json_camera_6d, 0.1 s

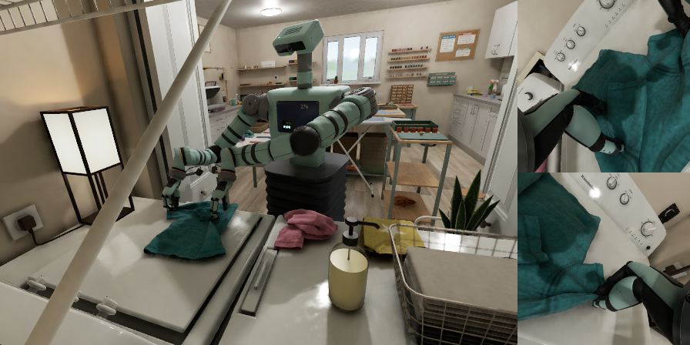R -321 137 953, 6 93 36, -53 34 -78, 0, tips 10 30 105, 18 38 104, 5 42 105. L -137 144 900, 5 94 35, 35 -34 87, 57, tips 13 -4 105, 18 -74 105, 4 -74 105. Base. Camera 470, -6 -93 -35
{"right": {"position": [-0.321, 0.137, 0.953], "rotation": [0.843, 0.141, -0.518, -0.533, 0.335, -0.777], "gripper": 0.000, "thumb": [0.010, 0.030, 0.105], "index": [0.018, 0.038, 0.104], "middle": [0.005, 0.042, 0.105]}, "left": {"position": [-0.137, 0.144, 0.900], "rotation": [-0.936, -0.074, 0.344, 0.347, -0.344, 0.872], "gripper": 0.057, "thumb": [0.013, -0.004, 0.105], "index": [0.018, -0.074, 0.105], "middle": [0.004, -0.074, 0.105]}, "base": [0.000, 0.000, 0.000]}

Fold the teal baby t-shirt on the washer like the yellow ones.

{"right": {"position": [-0.321, 0.139, 0.954], "rotation": [0.844, 0.140, -0.518, -0.533, 0.337, -0.776], "gripper": 0.000, "thumb": [0.015, 0.058, 0.094], "index": [0.015, 0.025, 0.098], "middle": [0.005, 0.034, 0.101]}, "left": {"position": [-0.132, 0.146, 0.899], "rotation": [-0.937, -0.071, 0.343, 0.346, -0.346, 0.872], "gripper": 0.057, "thumb": [0.013, -0.005, 0.105], "index": [0.018, -0.074, 0.105], "middle": [0.004, -0.074, 0.105]}, "base": [0.000, 0.000, 0.000]}
